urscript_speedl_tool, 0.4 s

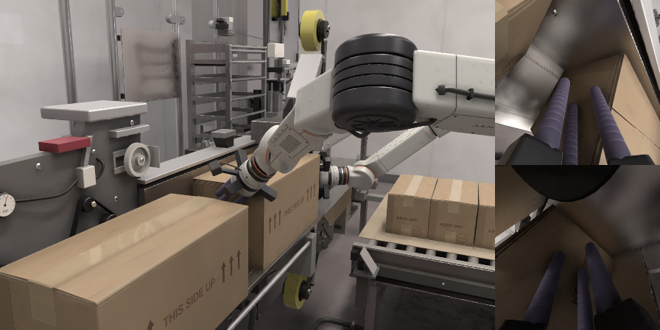R 152 391 1491, -100 2 -1, -1 1 100, 41. L -63 344 1057, -55 66 51, -23 -71 66, 40. Camera 513, 0 23 97, 100 0 0

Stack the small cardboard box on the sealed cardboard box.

speedl(in_tool([0.001, -0.020, 0.008, 0.00, 0.00, 0.00]), a=5) # right
rq_move(165) # right
speedl(in_tool([-0.019, 0.011, 0.006, 0.00, 0.00, 0.00]), a=5) # left
rq_move(165) # left
